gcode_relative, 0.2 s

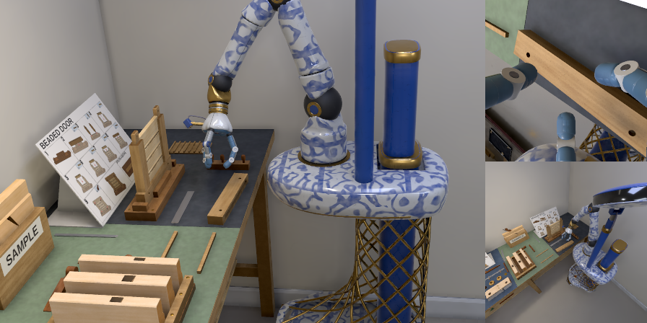R 379 102 116, 2 57 -82, -24 -79 -56, 54, tips 0 -36 147, 31 18 147, -29 17 147. Base. Camera -49 1715 908, 19 -88 -43, -98 -17 -8

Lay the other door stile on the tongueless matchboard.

G91 G1 X-5.8 Y0.3 Z-18.2 A0.9 B7.1 C-11.4 S53.8
